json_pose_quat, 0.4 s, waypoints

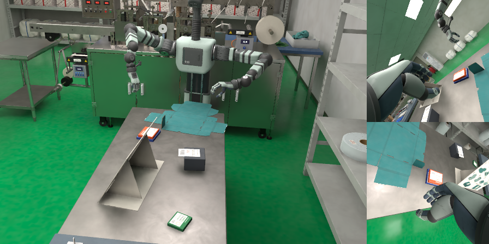R 478 -297 1031, -23 -30 -93, 57 73 -38, 31, tips 13 18 104, 18 61 105, 3 61 105, -10 61 102. L 491 238 1069, 30 -55 -78, -37 69 -62, 31, tips 12 -18 104, 18 -61 105, 3 -61 105, -10 -62 102. Base. Camera 2410 544 1814, -87 -23 -44, -27 96 3
{"right": {"position": [0.478, -0.297, 1.031], "rotation": [0.061, -0.319, -0.928, 0.183], "gripper": 0.031, "thumb": [0.013, 0.018, 0.104], "index": [0.018, 0.061, 0.105], "middle": [0.003, 0.061, 0.105], "ring": [-0.010, 0.061, 0.102]}, "left": {"position": [0.491, 0.238, 1.069], "rotation": [0.082, -0.232, 0.915, -0.319], "gripper": 0.031, "thumb": [0.012, -0.018, 0.104], "index": [0.018, -0.061, 0.105], "middle": [0.003, -0.061, 0.105], "ring": [-0.010, -0.062, 0.102]}, "base": [0.000, 0.000, 0.000]}

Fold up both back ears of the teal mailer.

{"right": {"position": [0.381, -0.227, 0.935], "rotation": [0.033, -0.169, -0.985, 0.021]}, "left": {"position": [0.394, 0.238, 0.955], "rotation": [0.041, -0.110, 0.963, -0.243], "index": [0.018, -0.062, 0.105], "middle": [0.004, -0.061, 0.105]}}
